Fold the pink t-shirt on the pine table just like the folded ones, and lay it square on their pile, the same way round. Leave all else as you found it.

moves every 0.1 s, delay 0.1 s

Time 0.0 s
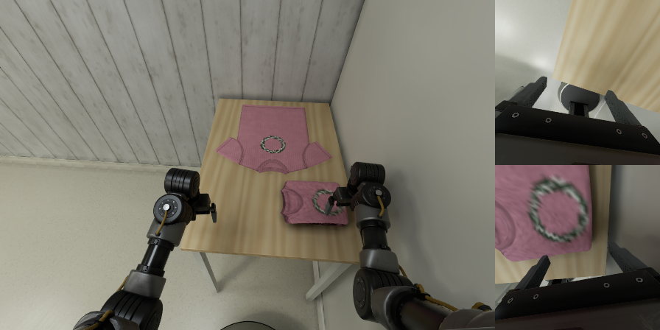C550 R590685352500600500600500505110e576635276 L462677339500600500600500506110e446637265 E497550

hold
E509501
E533503
E567506
E600509
E624511
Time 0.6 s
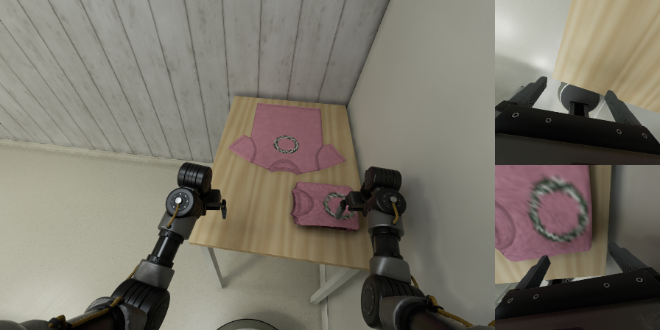C551 R604685342500600500600500494110e581635268 L475677344500600500600500494110e451637271 E504551

E635512
E630512
E609510
E576507
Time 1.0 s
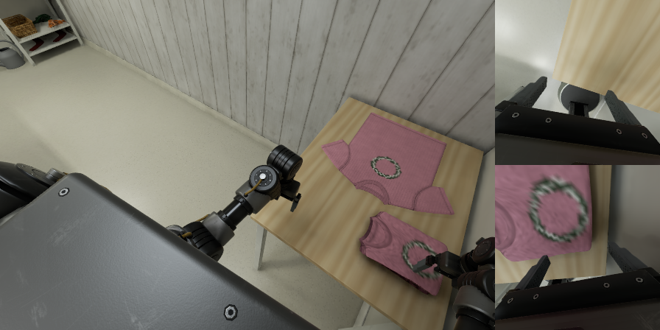C554 R647684276500600500582500443110e589634224 L537676344500600500583500444110e479636295 E535554

hold
hold
hold
hold
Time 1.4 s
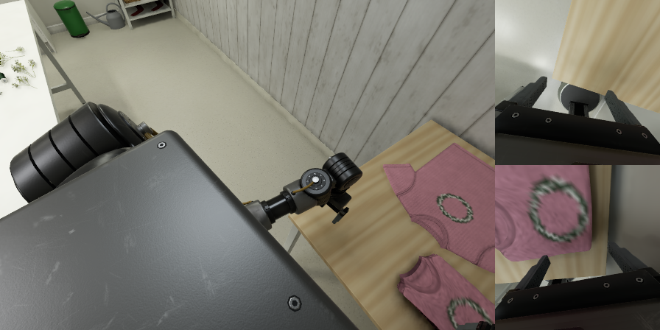C555 R653683239500600500565500424110e584634204 L565675333500600500565500424110e496635300 E550555

hold
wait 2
E492501
E469502
E436504
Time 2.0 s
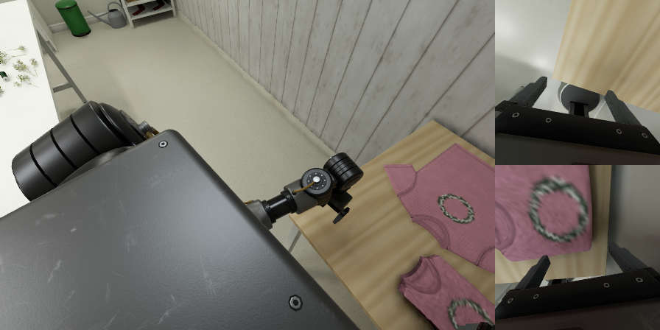C555 R653683241500600500566500425110e585634204 L564675333500600500566500425110e496635300 E549555

E403506
E379507
E369508
E376507
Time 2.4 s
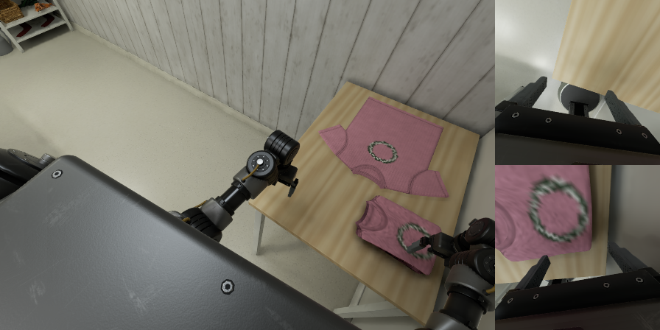C556 R638683299500600500590500457110e589633239 L519675349500600500590500457110e470635291 E526556

E397506
E431504
hold
hold
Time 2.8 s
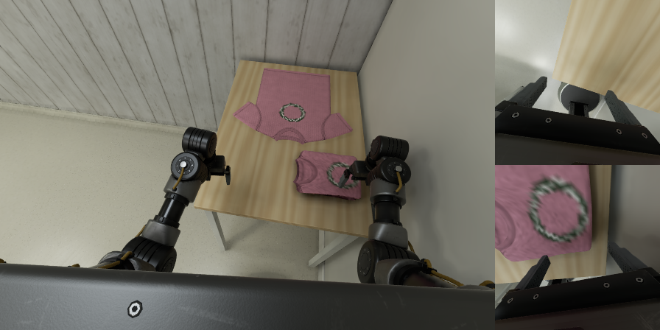C558 R600683348500600500600500498110e580633273 L471675345500600500600500498110e449635272 E502558

hold
hold
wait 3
B500500503
B500500510
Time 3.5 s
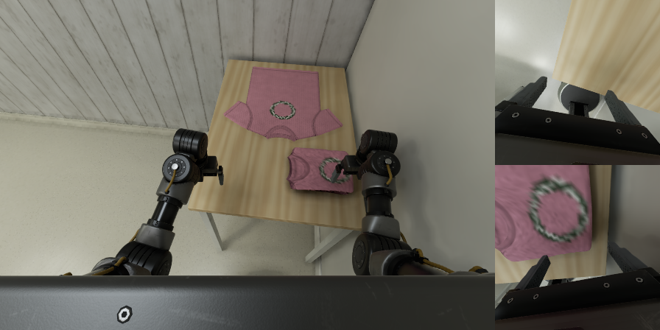C558 R596682351500600500600500501110e579633275 L468675344500600500600500501110e448635270 E500558

B500500519
B500500529
R498500501 L498500500 B500500537
B500500545
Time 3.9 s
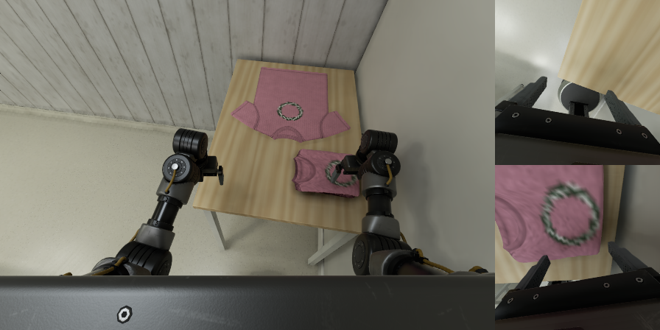C558 R596683351500600500600500501110e578633275 L468674344500600500600500501110e448635270 E500558

B500500553
R499499500 B500500560
L499500499 B500500565
B500500570
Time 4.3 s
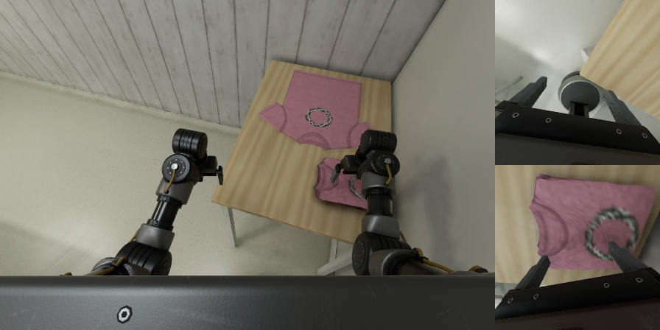C558 R596683351500600500600500501110e577633277 L467674344500600500600500501110e447635269 E500558

B500500576
B500500579
R499500500 B500500581
B500500583
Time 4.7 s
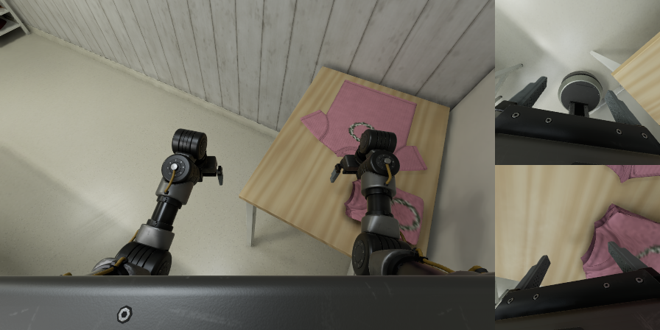C558 R596682351500600500600500501110e578633275 L467675344500600500600500501110e448635270 E500558

B500500583
B500500581
B500500580
B500500577
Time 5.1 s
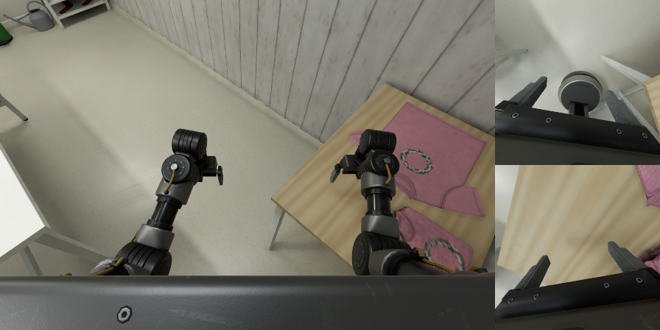C558 R596683351500600500600500501110e579633275 L467675343500600500600500501110e448635270 E500558

B500500574
B500500569
B500500563
R501500499 B500500557
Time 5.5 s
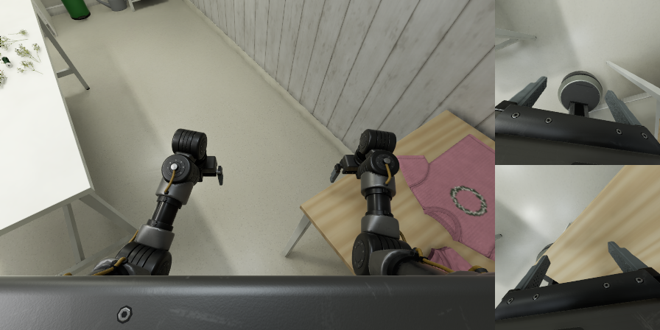C558 R596682351500600500600500501110e579633275 L467675344500600500600500501110e448635270 E500558

B500500550
B500500542
L501500500 B500500534
R501500500 B500500525
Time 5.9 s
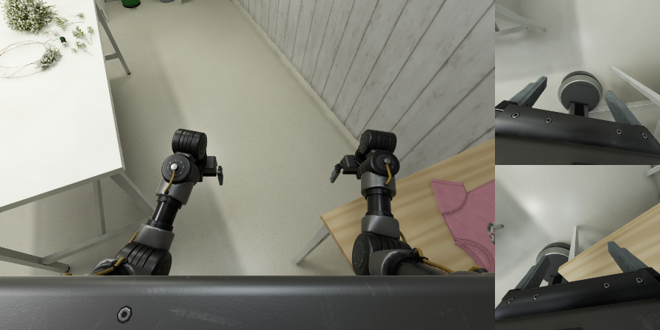C558 R596683351500600500600500501110e579633275 L467675344500600500600500501110e448635270 E500558

B500500516
R502500499 L502499500
B503500501
B508500500
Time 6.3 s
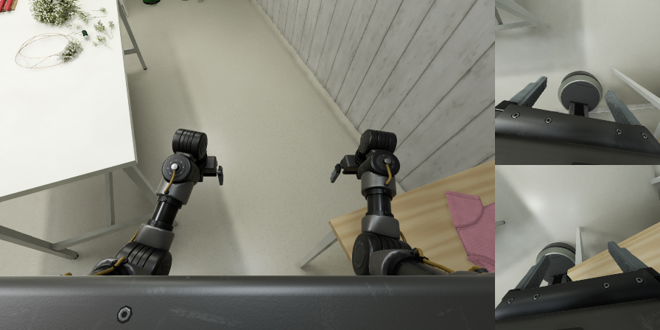C558 R596683351500600500600500501110e579633275 L468675344500600500600500501110e448635270 E500558

B514500500
B520500500
B526500500
B532500500
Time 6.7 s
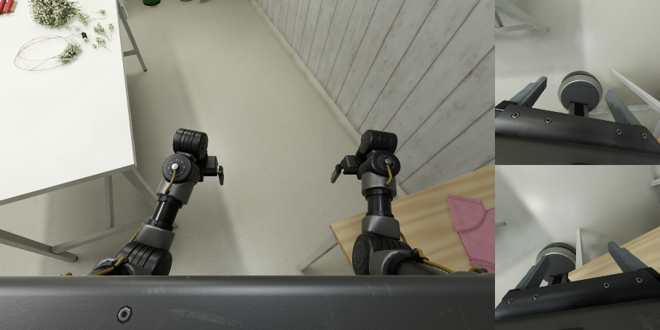C558 R596682351500600500600500501110e579633276 L468674344500600500600500501110e448635271 E500558

L500501501 B538500500
B543500500
R500500501 B548500500
B553500500
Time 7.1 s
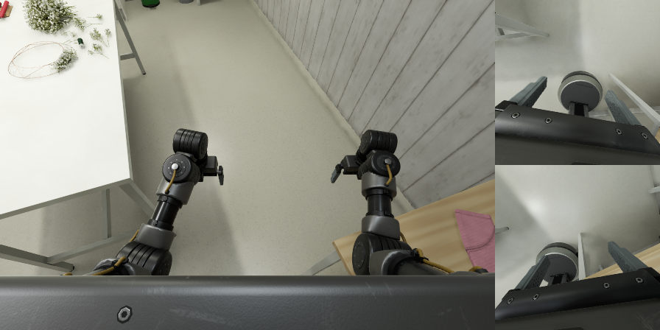C558 R596682351500600500600500501110e578633276 L468674344500600500600500501110e448635271 E500558

B558500501
B561500501
B564500501
B567500501
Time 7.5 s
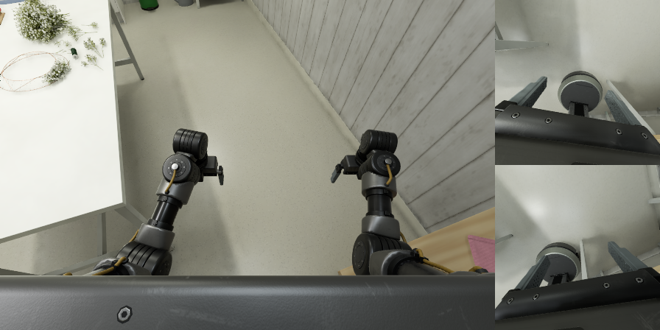C558 R596682351500600500600500501110e579633275 L468674344500600500600500501110e448635270 E500558

B570500501
B572500500
B573500500
B574500501
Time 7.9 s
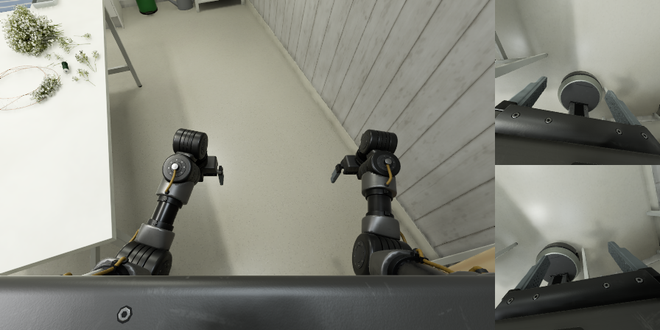C558 R596682351500600500600500501110e579633275 L468675344500600500600500501110e448635270 E500558

B574500501
B575500501
B577501507
B573500502
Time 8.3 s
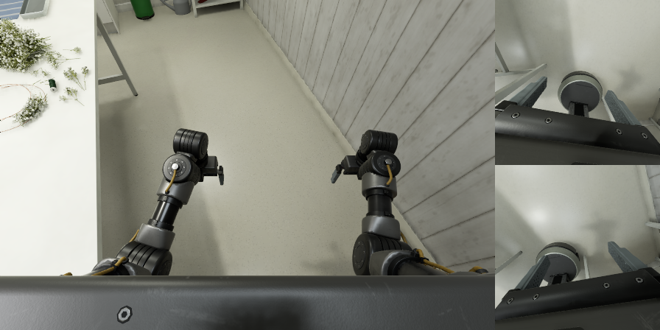C558 R596682351500600500600500501110e578633276 L468674344500600500600500501110e448635271 E500558

B570500499
B568500499
B565500500
B562500499
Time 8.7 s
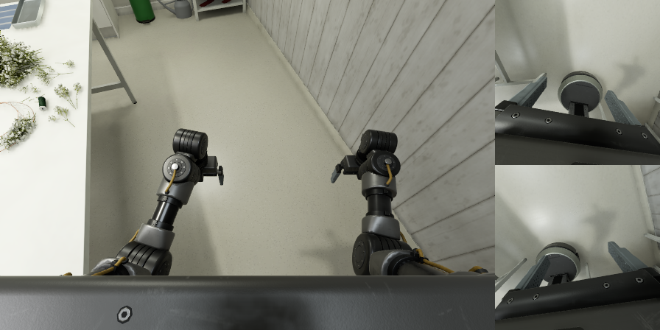C558 R596683350500600500600500501110e579633274 L468675343500600500600500501110e448634269 E500558

B558500500
B555500500
B550500500
B546500500
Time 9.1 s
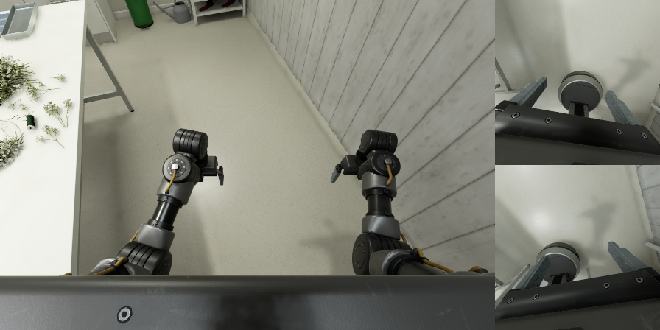C558 R596683350500600500600500501110e579633274 L468675343500600500600500501110e448634269 E500558

B541500501
B535500501
B529500500
B524500500
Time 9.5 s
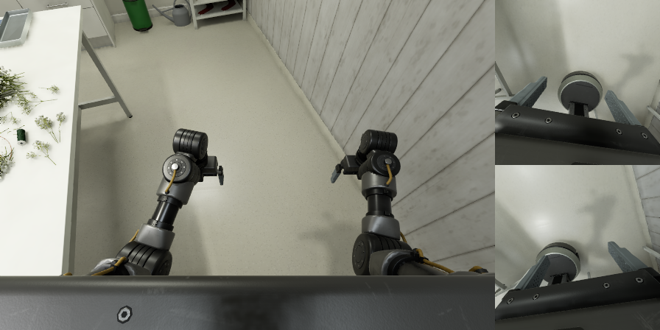C558 R596683350500600500600500501110e578633276 L468675343500600500600500501110e448634271 E500558

B518500500
B511500500
hold
B502500497
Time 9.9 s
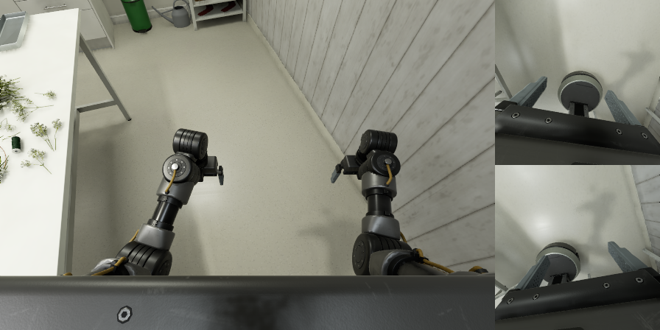C558 R596683350500600500600500501110e579633274 L468675343500600500600500501110e448634269 E500558

B505500490
B509500481
B512499473
R502502502 L501501503 B516499465
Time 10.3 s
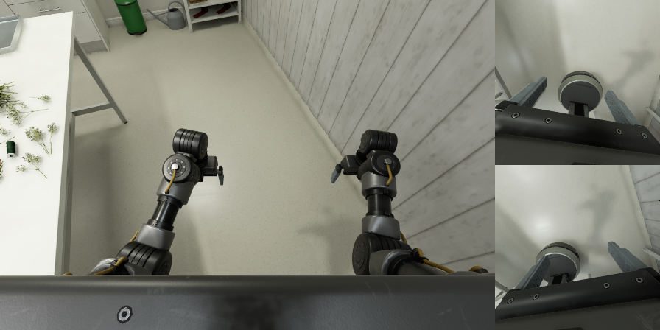C558 R596682351500600500600500501110e579633276 L468674344500600500600500501110e448635271 E500558

B520499458
B523499451
L501500500 B526498444
B529498438
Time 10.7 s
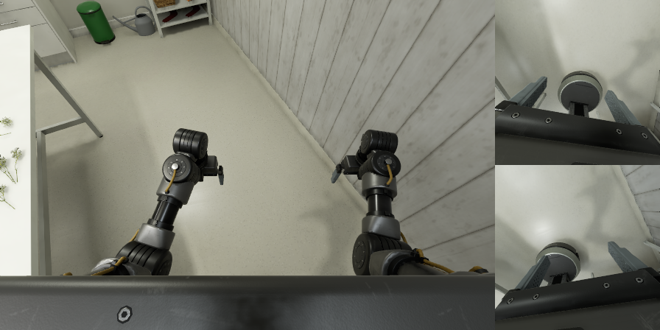C558 R597682351500600500600500500110e579633275 L468674344500600500600500501110e448635270 E500558

R501501500 B532498433
L501500501 B534498429
B535497424
R501500499 B537497421
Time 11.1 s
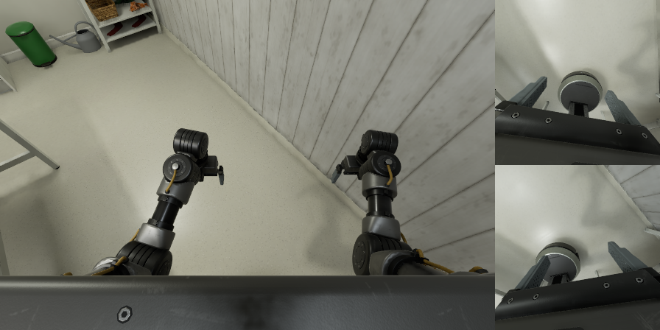C558 R597682350500600500600500500110e579633275 L468675344500600500600500501110e448634270 E500558

B538497419
L501500500 B538497419
B538497417
B539497417
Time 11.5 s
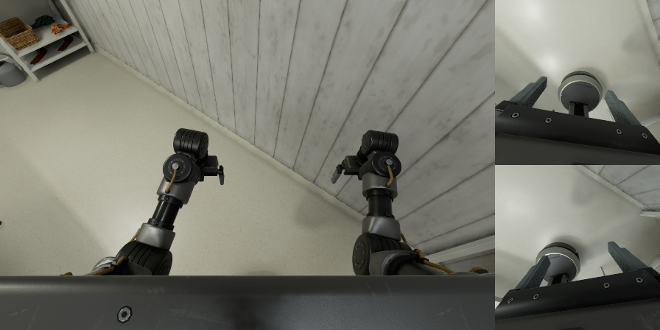C558 R597683350500600500600500500110e579633274 L468675344500600500600500501110e448634270 E500558

B538496418
B537497421
B535497426
R500499500 B534497429
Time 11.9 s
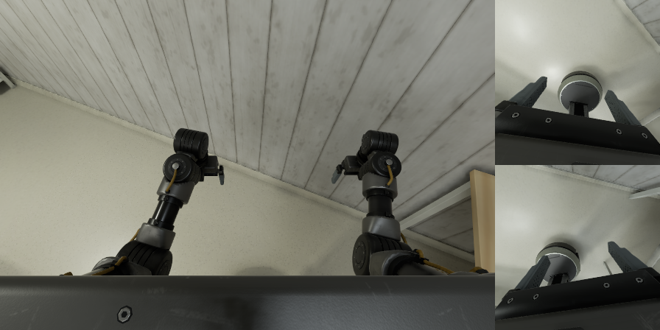C558 R597683350500600500600500500110e579633274 L468675344500600500600500501110e448634270 E500558

B531497433
B529497438
B527498444
B524498452
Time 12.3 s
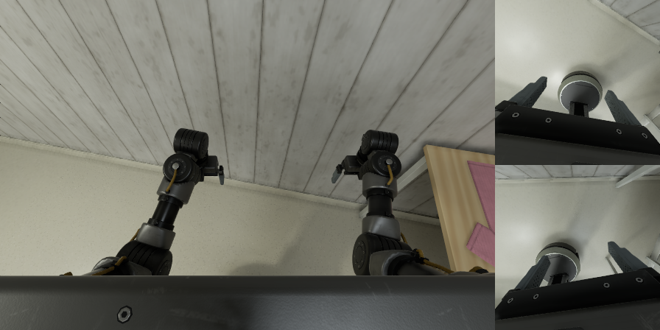C558 R597682350500600500600500501110e580633274 L468675344500600500600500501110e450634273 E500558

R499500500 L499500499 B520498459
B516498465
R499499499 B512499474
R499498499 B509499480
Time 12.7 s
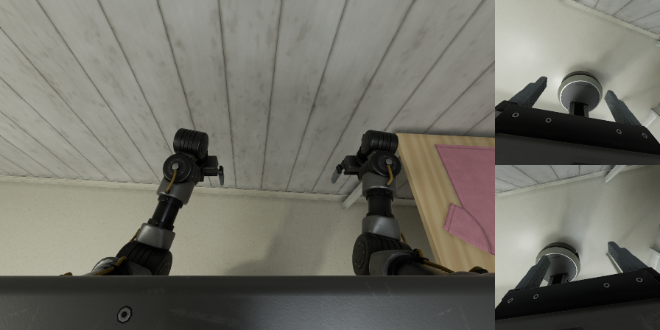C558 R597683350500600500600500501110e579633274 L468675344500600500600500501110e448634270 E500558

L499499499 B505499487
R498499500 B502499493
R498500500 B505499490
L499500499 B511499478
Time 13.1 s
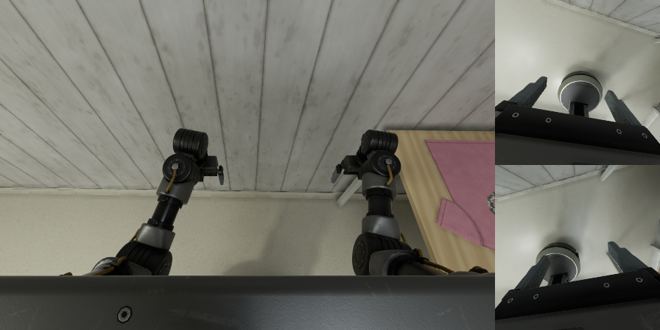C558 R596683350500600500600500501110e578633274 L468675344500600500600500501110e448634270 E500558

R502501500 L501500501 B518498468
R503502502 B525498461
B531498455
R501501502 L501501502 B535498449
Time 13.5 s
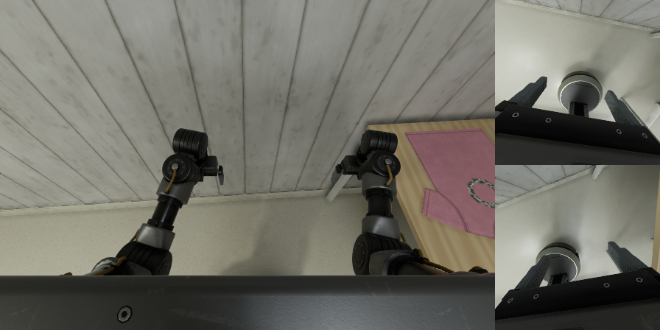C558 R597682351500600500600500500110e579633276 L468674344500600500600500501110e448635271 E500558

B540497440
R501500499 B543497434
B544497431
B546497428
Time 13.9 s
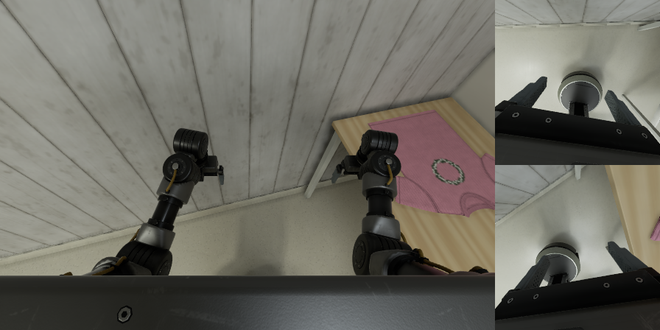C558 R597682351500600500600500500110e579633275 L468674344500600500600500501110e449634271 E500558

B547497427
L501500500 B545497429
R500499499 B543497430
B540498436
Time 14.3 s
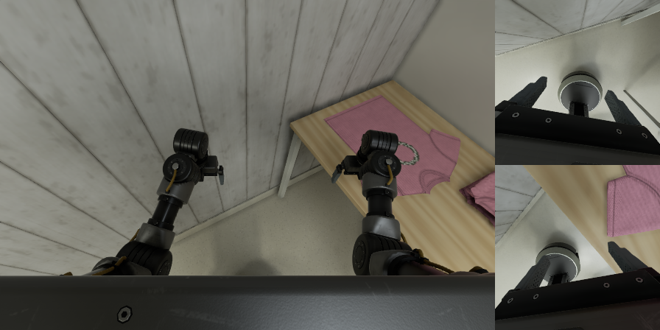C558 R597683350500600500600500500110e579633274 L468675344500600500600500501110e448634270 E500558

B535498444
B530499451
R499499499 L499499498 B525499461
B519500471
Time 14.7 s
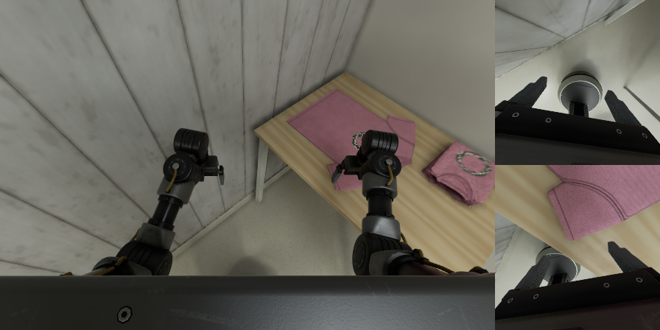C558 R597683350500600500600500500110e578633274 L468675344500600500600500501110e448634270 E500558

L498499498 B512500480
R499499499 B505500491
R498499499 L498499498
hold
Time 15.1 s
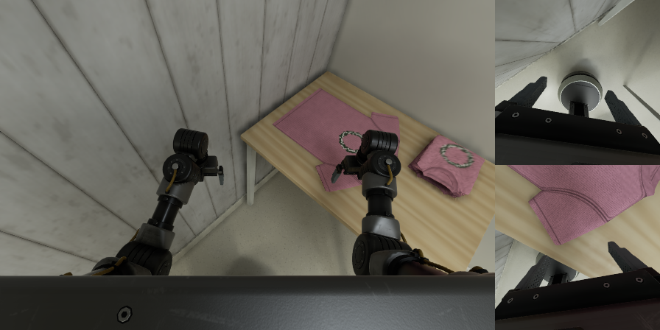C558 R596683350500600500600500501110e578633274 L468675343500600500600500501110e448634269 E500558

hold
hold
hold
hold
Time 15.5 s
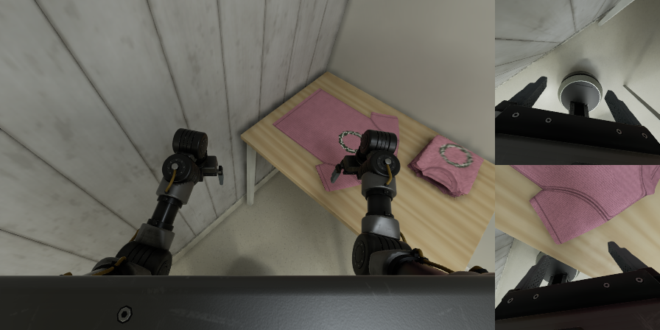C558 R596683351500600500600500501110e579633275 L468674344500600500600500501110e448635270 E500558

hold
hold
hold
hold
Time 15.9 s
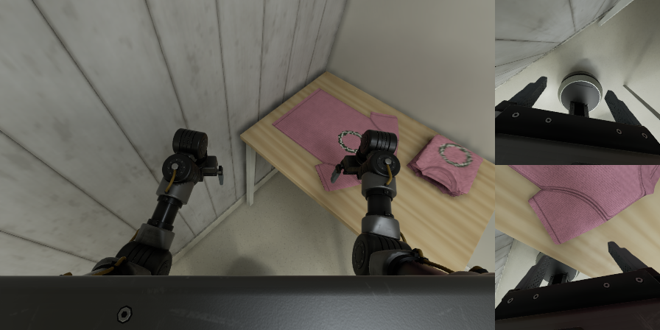C558 R596683351500600500600500501110e579633275 L468674344500600500600500501110e448635270 E500558

B501500498
B502500491
B505500479
R501500500 L501500500 B509500465
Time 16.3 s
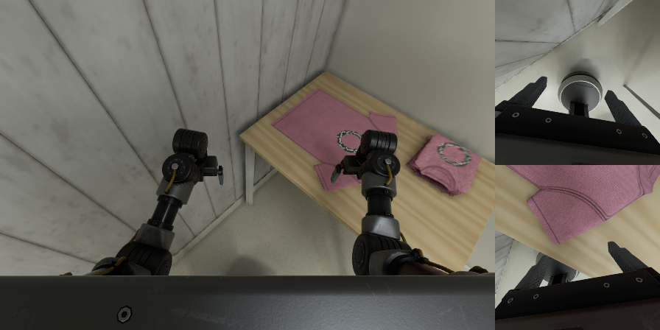C558 R596683351500600500600500501110e579633275 L468674344500600500600500501110e448635270 E500558

R502501500 L502500501 B512500454
B514499445
R501501500 B516499437
R501500499 L501500500 B518499431
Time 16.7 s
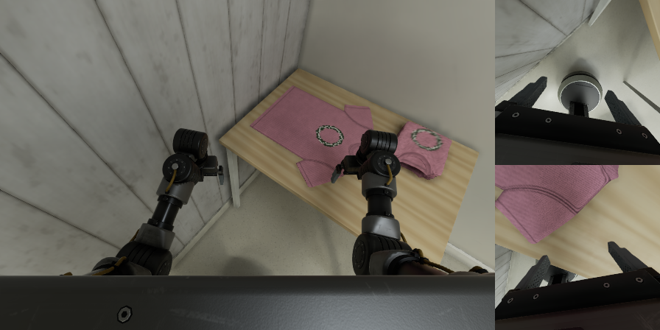C558 R596683350500600500600500501110e579633275 L468675344500600500600500501110e448634270 E500558

B519499427
B519499424
R501500500 B519499425
B519499427
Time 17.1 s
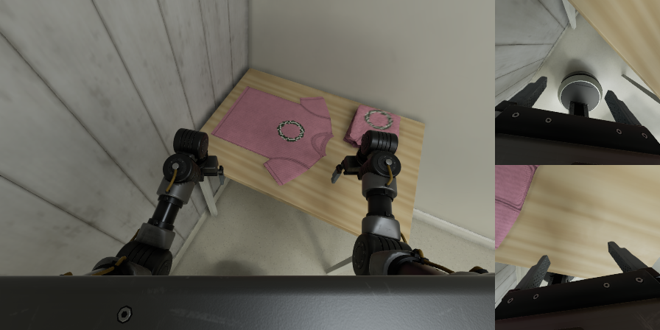C558 R597683350500600500600500500110e579633275 L468675344500600500600500501110e448634270 E500558

B517499433
B515499440
R499499499 B512499449
L499499499 B509499461
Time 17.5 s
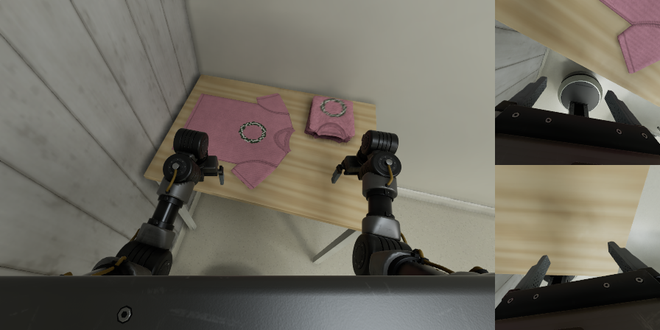C558 R597683350500600500600500500110e579633274 L468675344500600500600500501110e448634270 E500558

R498499500 B507500472
B504500486
R498499501 L498500499 B505500495
B513500499
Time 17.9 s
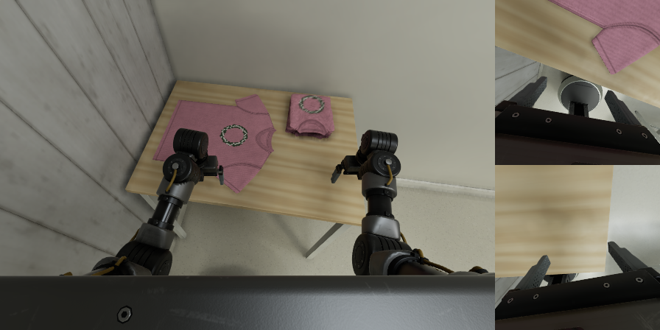C558 R596683350500600500600500501110e578633275 L468674344500600500600500501110e448634270 E500558

B526500500
B539500501
B550500502
R500503504 B558500502
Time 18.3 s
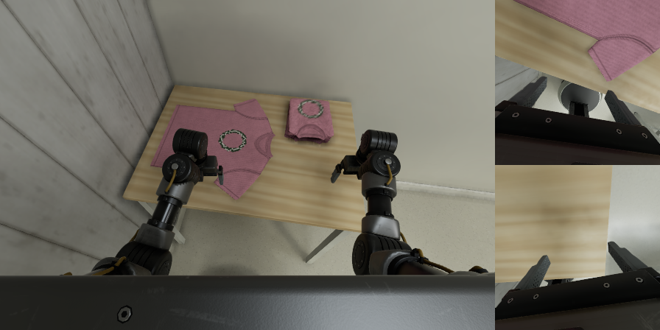C558 R596682352500600501600500501110e579633277 L468674345500600501600500501110e448635272 E500558

B562500502
B562500501
B561500501
B556500500
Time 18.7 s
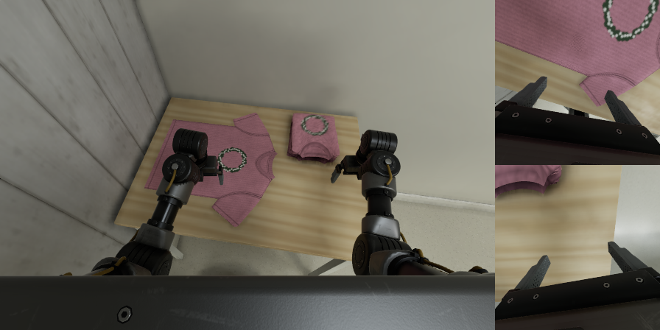C558 R596683350500600500600500501110e579633275 L468675344500600500600500501110e448634270 E500558

B548500500
B537500500
B524500500
B511500500
